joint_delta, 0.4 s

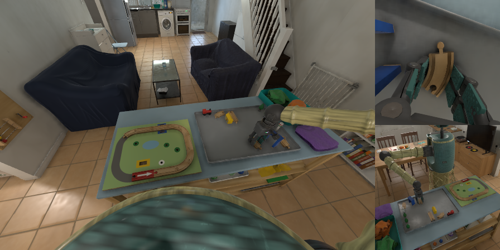R joints 120 64 41 118 -89 -64 34, 618 -374 25, 1 0 -100, -26 97 0, 43. Torso joints 573. Base. Camera 129 6 661, 68 6 -74, 9 -100 0

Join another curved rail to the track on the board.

R515493515512516480516490 B500500500
